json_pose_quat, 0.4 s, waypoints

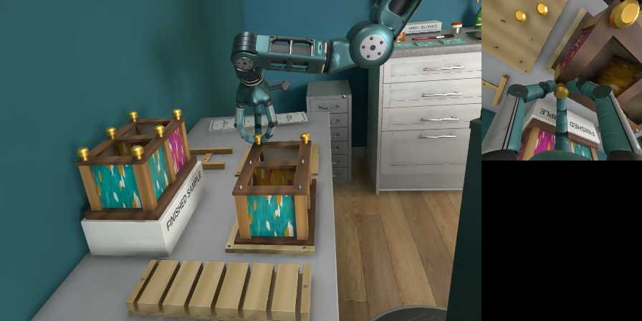R 346 365 156, 0 1 -100, -88 48 1, 20, tips 0 -19 151, 15 9 151, -16 9 152. Base. Camera -560 735 525, 86 -30 -40, -37 -92 -11
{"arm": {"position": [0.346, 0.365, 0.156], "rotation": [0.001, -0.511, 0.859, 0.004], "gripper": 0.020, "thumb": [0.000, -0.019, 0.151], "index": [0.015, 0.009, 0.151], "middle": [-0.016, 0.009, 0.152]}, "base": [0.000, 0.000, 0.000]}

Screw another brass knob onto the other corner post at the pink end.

{"arm": {"position": [0.347, 0.365, 0.157], "rotation": [0.001, -0.548, 0.837, 0.001], "gripper": 0.025, "thumb": [0.000, -0.022, 0.151], "index": [0.017, 0.010, 0.151], "middle": [-0.017, 0.011, 0.152]}}
